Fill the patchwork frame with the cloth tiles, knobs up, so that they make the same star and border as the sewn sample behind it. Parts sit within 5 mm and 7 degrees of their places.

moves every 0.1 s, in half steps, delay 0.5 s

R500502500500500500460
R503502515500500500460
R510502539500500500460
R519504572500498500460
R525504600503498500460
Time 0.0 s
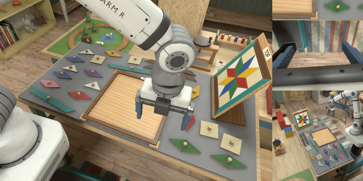C546 R519609323500600500595499469110e442499322

R528506618503498500460
R531508628503498500460
R532512632504496498460
R532514632504496498465
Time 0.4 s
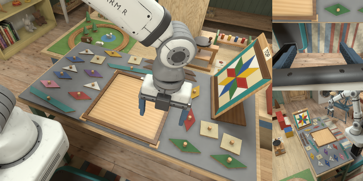C546 R521609330501600499595499469089e444500325

R531516630504496498500
R532518632504496498500
R532522632506496499500
R532526632506496499500
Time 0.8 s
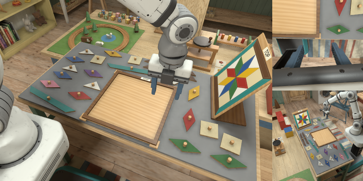C546 R527611355501600501596500471053e451504334

R532530629506496499500
R532532629504496498500
R532536626505496497500
R532542626507496498500
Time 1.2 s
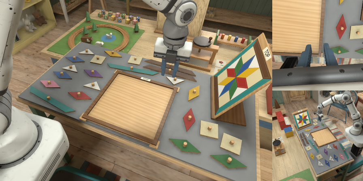C546 R534614385501600504597500474027e459510346

R531548623506496499500
R530556622506496499500
R530564619504496498500
R529572614504496498500
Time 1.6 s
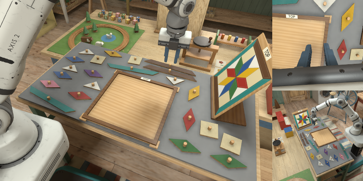C546 R540619408502600506597499476027e468522360

R526584601504496498500
R524594589
R518594566504498498500
R513588544
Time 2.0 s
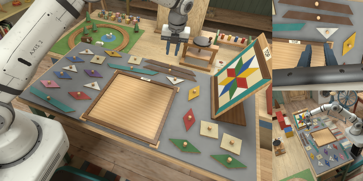C546 R546631436502600509598500479027e475540374

R509570520
R505550507503498500500
R503528500
hold
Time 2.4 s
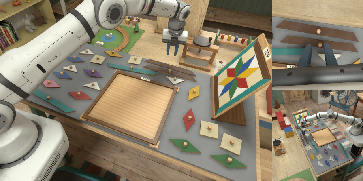C546 R550649453502599511598500481027e481565386

hold
hold
hold
R503512500500502500497
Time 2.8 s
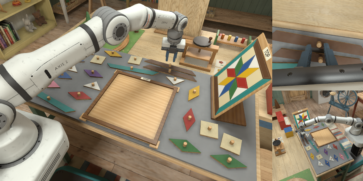C546 R551658454502599512598500482027e482575388

R506522499
R506530499
R503528500500500500497
R500522500
R500516500500500500497
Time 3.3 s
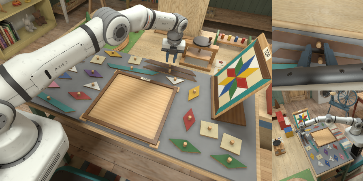C546 R551658454502599512598500482027e483576388

R500512500
R500508500500500500497
hold
R500502500500500500497
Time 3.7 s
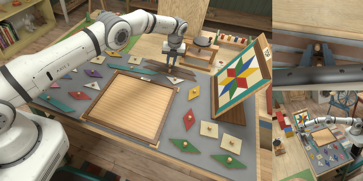C546 R552663454503599512598500481021e483580388

hold
R500502500500500500497
hold
R500502500500500500497
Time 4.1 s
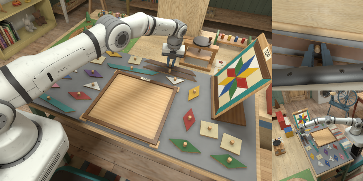C546 R552665454502599512598500481015e483581388

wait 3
R500484500500500500494
R498464496500504500494
R495442483501520498494
R488436467500538500500
R482448452500560500500
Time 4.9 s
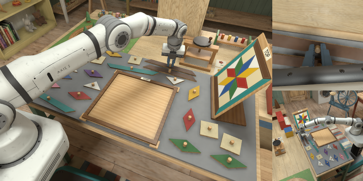C546 R552665454502599512598500481013e483581388

R478472444497578500500
R478492444499586502500
R480498448500586500500
R478502451500588500500
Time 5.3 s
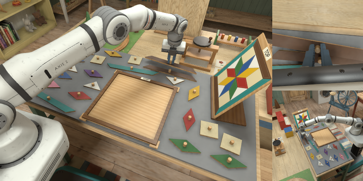C546 R551655451504599512595500469012e482568386

R477502456500588500500
R474502459499588502500
R475502461499588502500
R469502465499588502500
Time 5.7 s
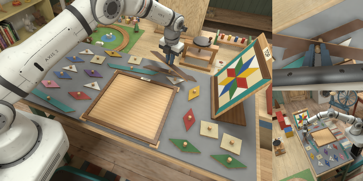C546 R546651439511599507557500418012e478552382

R465500470500588500500
R461502471500588500500
R460502476500588500500
R458502479500588500500
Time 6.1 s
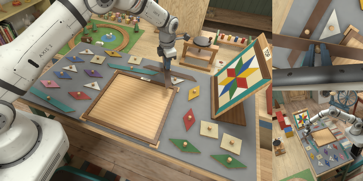C546 R542651432513599501507500400012e475545380

R454500484500588500500
R449502484500586500500
R447504486499586502500
R444508486499586502500
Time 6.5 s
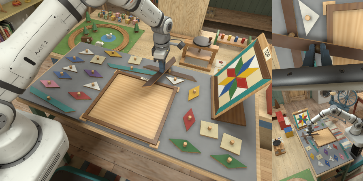C546 R534651426511599494448501415012e472540379

R444514486500582500500
R450528488500568500500
R462538493500552500500
R480540496500530500500
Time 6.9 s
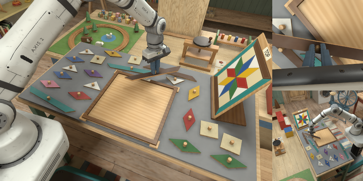C546 R524652423506599489409501459012e468537379

R491534498
R498522499
hold
hold
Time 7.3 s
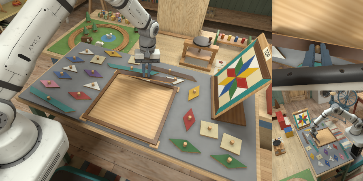C546 R515656420500599488400501507012e467536380

hold
hold
R502502501500504500500
R502504501499506502500
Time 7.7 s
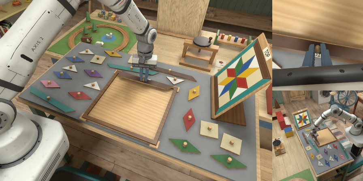C546 R513661420499599488401501512012e468538381

R503506500
R501508498
R500510500
R499514502
R500514503
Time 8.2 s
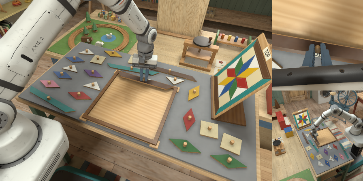C546 R514661420498599487401500515012e468538381

R502510501
hold
hold
R502502501500500500515
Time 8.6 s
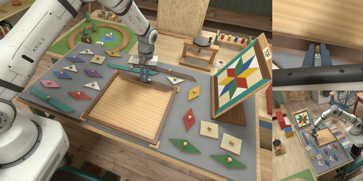C546 R514663420498599487401500515012e469540382

R502500501
R502498501
R502494501
R500480500501498498500
R491466498501494498500
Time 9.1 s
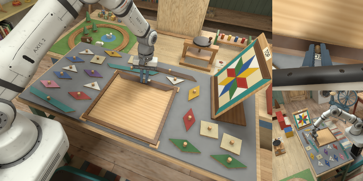C546 R514664420498599487401500515012e469541382

R459462490503478500500
R421468480504460501500
R391482473504440501500
R377494470506426502500
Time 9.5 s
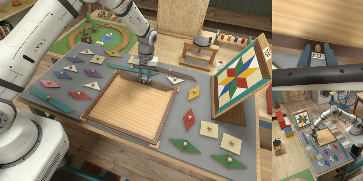C546 R514663421498599487401500515027e468539382

R376502472506418502500
R382502471507414503500
R388502473506414505500
R393502473505414507500
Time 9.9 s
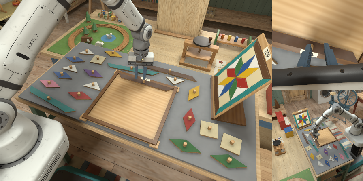C546 R501655417502599490401501489027e459528378

R398502477504414508500
R398502477504412508500
R398502477502412510500
R398502474502412510500
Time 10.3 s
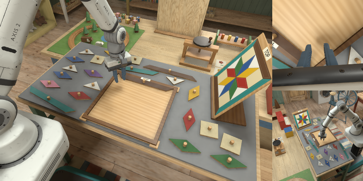C546 R476655412504600496424501435027e447518376

R398502474500414510500
R395502474500414510500
R388502473498412509500
R383502472497412507500
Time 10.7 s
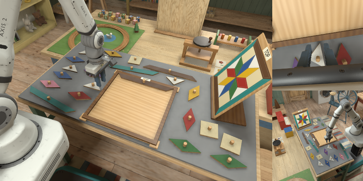C546 R455655407500600500475500403027e437513374

R380502470497418507500
R383504472495426506500
R399506475495442506500
R418508480496456505500
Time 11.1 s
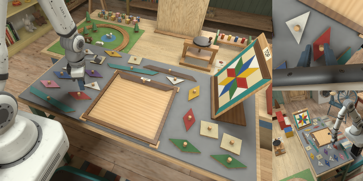C546 R434655402495600498535500406027e427510374

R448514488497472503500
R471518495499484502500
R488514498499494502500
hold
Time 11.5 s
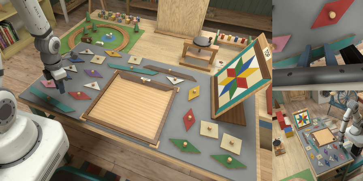C546 R411656396494600492577499436027e413509375

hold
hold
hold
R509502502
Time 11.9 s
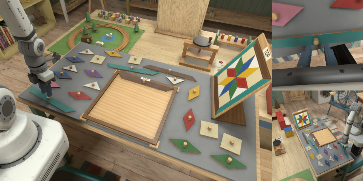C546 R403658394494599490585500448027e407511378

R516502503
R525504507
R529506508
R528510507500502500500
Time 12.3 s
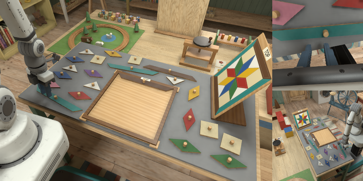C546 R403658394494599490585500448027e407511378

R522514505
R512520502
R504522501
R500522500
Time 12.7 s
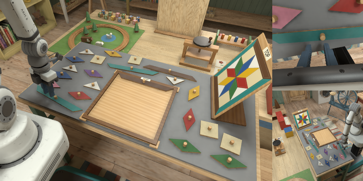C546 R408659395494599490585500448027e411511379

R500520500
R500518500
R500514500
R500512500
